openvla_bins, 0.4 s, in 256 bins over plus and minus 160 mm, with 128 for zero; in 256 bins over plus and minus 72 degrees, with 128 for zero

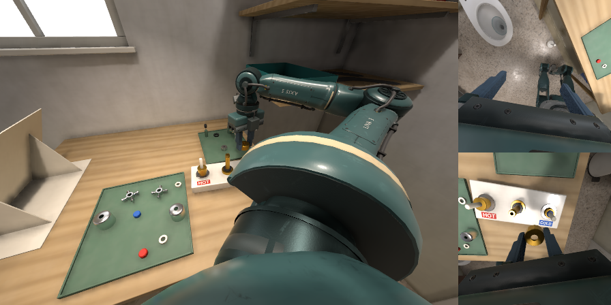R 54 -28 541, 0 79 61, 84 -33 43, 35. L -380 235 -64, 0 79 61, 49 -53 69, 110. Base. Head -60 38. Camera 1309, 0 -79 -61

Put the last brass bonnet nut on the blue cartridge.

128 128 128 128 128 128 0 128 128 128 128 128 128 255 89 85 135 128 128
